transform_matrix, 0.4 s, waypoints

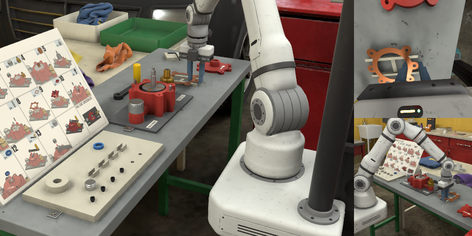R 420 -371 4, 0 0 -100, -100 0 0, 29. Camera -94 989 558, 35 -83 -44, -92 -40 1
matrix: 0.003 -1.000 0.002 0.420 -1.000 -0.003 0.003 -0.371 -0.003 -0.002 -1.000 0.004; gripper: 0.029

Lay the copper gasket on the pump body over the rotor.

matrix: 0.003 -1.000 0.003 0.419 -1.000 -0.003 0.002 -0.346 -0.002 -0.003 -1.000 0.064; gripper: 0.000
